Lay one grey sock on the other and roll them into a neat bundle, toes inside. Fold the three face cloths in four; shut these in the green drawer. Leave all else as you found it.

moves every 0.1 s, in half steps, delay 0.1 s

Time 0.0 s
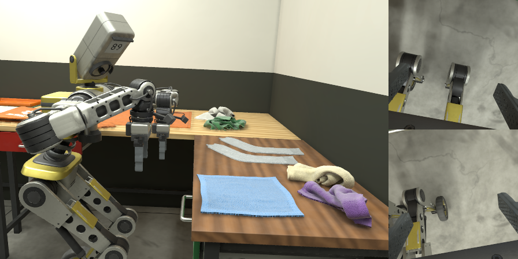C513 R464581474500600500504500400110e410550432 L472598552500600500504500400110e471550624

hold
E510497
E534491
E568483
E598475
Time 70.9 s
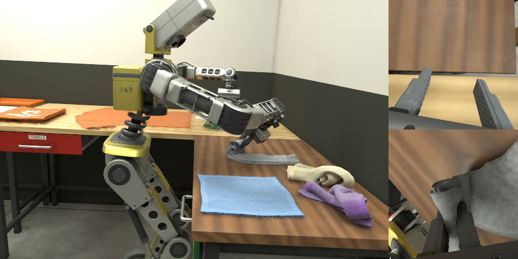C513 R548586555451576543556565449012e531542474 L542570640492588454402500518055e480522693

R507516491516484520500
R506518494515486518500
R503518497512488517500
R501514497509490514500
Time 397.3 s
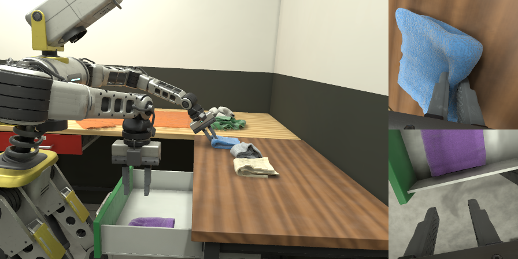C513 R468586432500600500600500500039e434518370 L527593592559581501419559498011e429527610

L500500500500500500494
L500500500500500500494
hold
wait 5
L498476500499500510500
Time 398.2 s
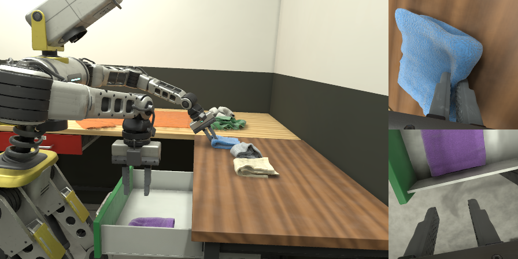C513 R468586432500600500600500500039e434518370 L527593592559581501419559498009e429527610

L496452500500500518500
L496440498500500522500
L496442498500500524500
L493444493500502526500
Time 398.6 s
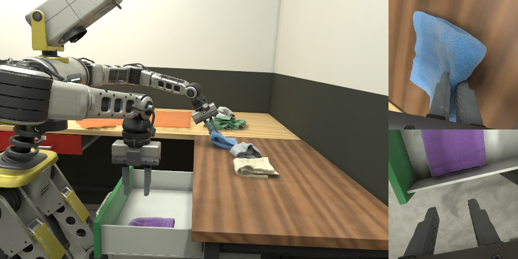C513 R468586432500600500600500500039e434518370 L526583592547588501412547498009e431524609

L489446491500500526500
L487450485500500526500
L484454478500500526500
L481460470500500522500e524470480
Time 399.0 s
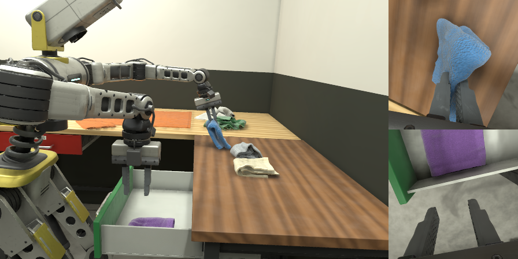C513 R468586432500600500600500500039e434518370 L524571589529596501404529499008e437519605

L477464464500500520500
L476470458500500520500
L474478452498500518500
L474482450499502516500
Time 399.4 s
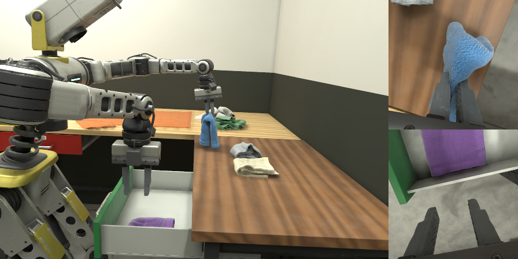C513 R468586432500600500600500500039e435518370 L519564581515599501401515499008e441513601

L472486449499502512500
L473492447499500510500
L473496445
L473498445499500506500
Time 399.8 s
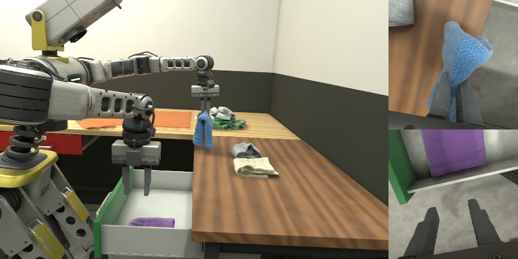C513 R468586432500600500600500500039e435518370 L513561569507600500400507499008e443512599

L473500445
L473502445500500504500e509492491
L471504445499500506500e509488489
L471502445499500506500e511492487
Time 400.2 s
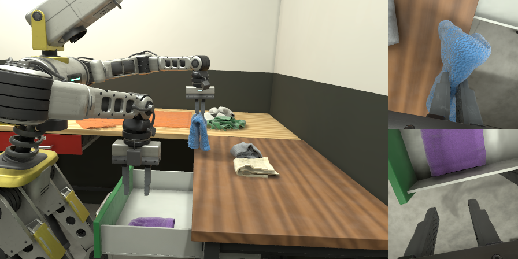C513 R468586432500600500600500500039e435518370 L507562557504600500400504499008e445511598

L473504447499500506500
L473504445
L473506445500500504500
L475510448500500504500
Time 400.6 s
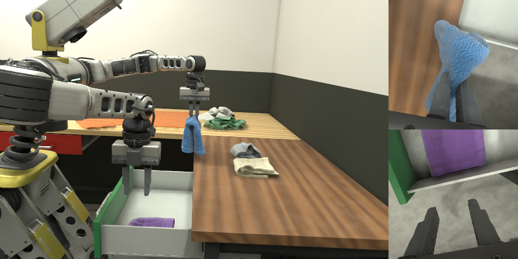C513 R468586432500600500600500500039e434518370 L501562545502600500400502499008e447510595

L475514448
L475516448500502502500
L477516448
L477518448
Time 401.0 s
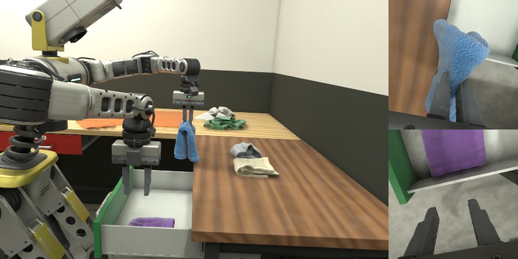C513 R468586432500600500600500500039e434518370 L495566533500600500400500500008e451510591

L475520448
L477520448e518502476
L478520452e519496472
L487512471e512500483
